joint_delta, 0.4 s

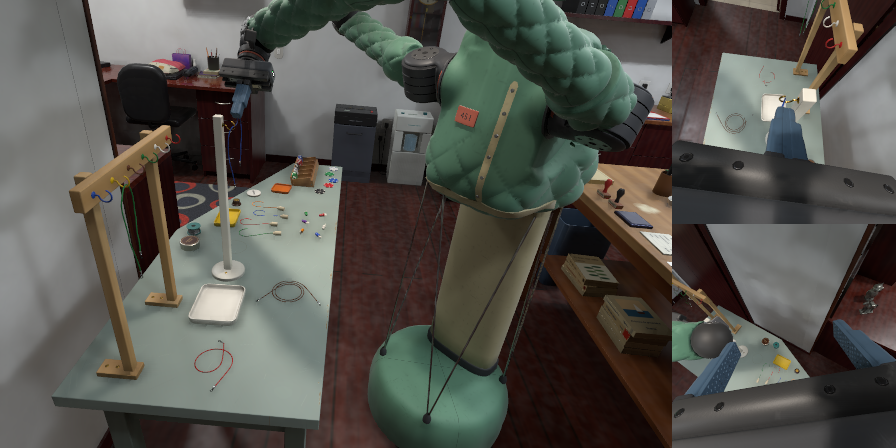R joints 69 111 -18 131 -83 82 32, 429 -559 1498, 77 -16 -62, -10 -99 14, 110. L joints 121 -14 -107 89 -93 102 133, 660 -314 1210, 59 45 -67, 60 -80 -1, 0. Torso joints 712. Camera 1122 489 1461, -61 -62 -50, -74 67 7

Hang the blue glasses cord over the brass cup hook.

L501502501502501501500501
